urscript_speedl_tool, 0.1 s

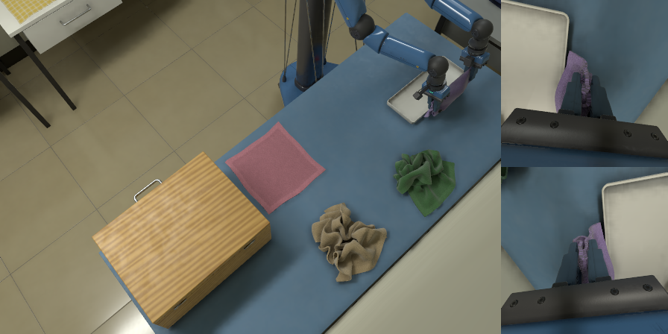R 646 1506 972, 22 96 -15, -62 25 74, 15. L 818 1506 1117, 11 97 -24, 62 -25 -74, 14. Base. Camera 2425, -6 90 43, 100 7 0

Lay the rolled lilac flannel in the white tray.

speedl(in_tool([0.004, 0.066, 0.014, -0.15, 0.03, 0.00]), a=5) # right
rq_move(234) # right
speedl(in_tool([0.003, -0.068, 0.014, 0.13, 0.02, 0.00]), a=5) # left
rq_move(234) # left
set_base([0.000, 0.000, 0.00])
